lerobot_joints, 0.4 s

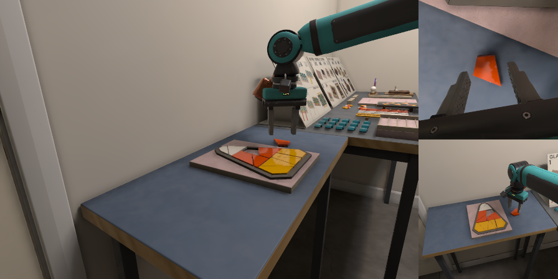R joints -24 4 99 0 77 64, 636 259 47, 0 0 -100, 64 76 0, 53. Camera 229 827 229, 77 -57 -29, -61 -79 -4
{"j1.pos": -24.2, "j2.pos": 3.6, "j3.pos": 99.2, "j4.pos": 0.2, "j5.pos": 76.9, "j6.pos": 64.3, "grip.pos": 48}

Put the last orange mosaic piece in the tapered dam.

{"j1.pos": -23.0, "j2.pos": 3.6, "j3.pos": 99.9, "j4.pos": -0.1, "j5.pos": 76.1, "j6.pos": 63.2, "grip.pos": 48}
